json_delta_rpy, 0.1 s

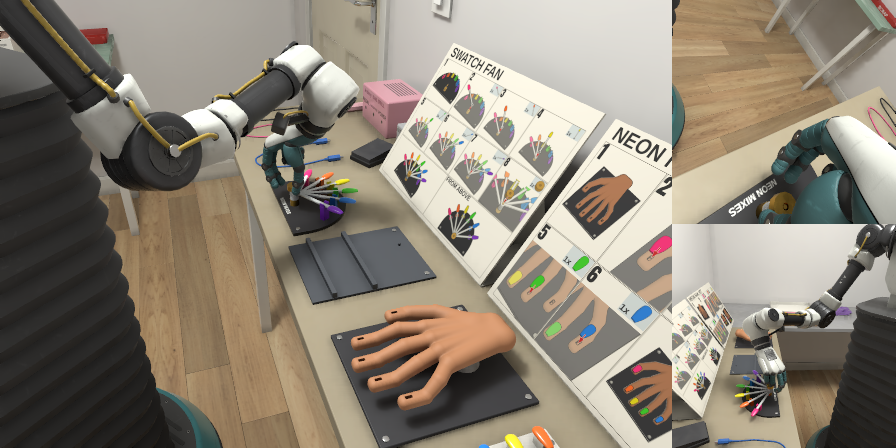R 422 -252 833, 0 0 -100, 11 99 0, 32, tips 16 22 125, 24 69 125, 6 69 125, -10 41 66, -22 39 59. Base. Camera -253 -819 1299, 70 47 -54, 56 -83 0

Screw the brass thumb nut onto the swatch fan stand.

{"arm": {"position": {"x": 0.5, "y": -0.1, "z": -0.3}, "grip": 0.27, "thumb": {"thumb_x": 0.2, "thumb_y": 1.2, "thumb_z": -0.2}}, "base": {"forward": -0.4, "left": 0.1, "turn_left": 0.0}}
